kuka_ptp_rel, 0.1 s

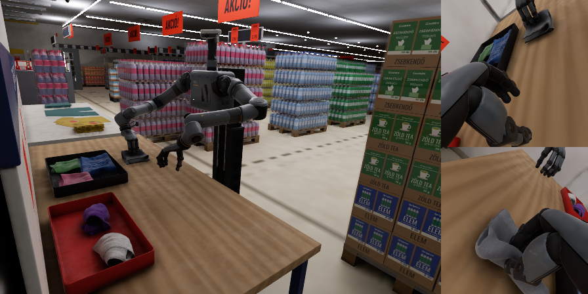R joints 34 42 -43 93 88 -63 -57, 536 -91 43, 0 10 -99, 0 99 10, 8, tips 17 36 122, 25 60 124, 6 62 124, -13 57 121. L joints 9 74 -19 101 109 -53 -57, 514 344 95, 6 -12 -99, -48 87 -13, 52, tips 17 -13 124, 27 -81 125, 6 -81 125, -16 -81 121. Torso joints 703. Base. Camera 1034 1365 537, -59 -75 -29, -79 61 4

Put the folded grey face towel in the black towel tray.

R: PTP_REL {A1 0.10, A2 -0.04, A3 0.53, A4 0.24, A5 0.69, A6 -0.22, A7 0.10}
R: GRIP(0.0)
L: GRIP(51.9)
